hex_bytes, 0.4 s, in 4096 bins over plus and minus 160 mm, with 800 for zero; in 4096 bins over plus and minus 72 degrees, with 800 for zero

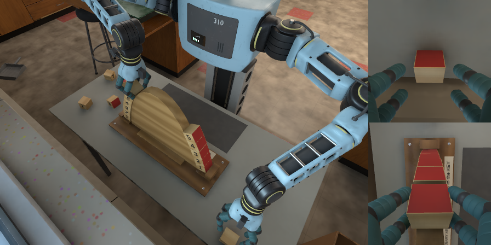R -180 517 551, -14 98 11, 61 0 79, 40, tips 18 -28 131, 19 28 131, -19 28 131, -19 -28 131. L 140 691 130, -20 95 -26, 81 0 -59, 56, tips 18 36 131, 19 -36 131, -19 -36 131, -19 36 131. Base. Camera 1520, -1 79 61, 100 1 0

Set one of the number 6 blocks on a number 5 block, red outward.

8157FC855800800800C528007AF80C80088581F80087981F80077C81F81D8029C0800800800808800800800800800800800800800800800800800800800
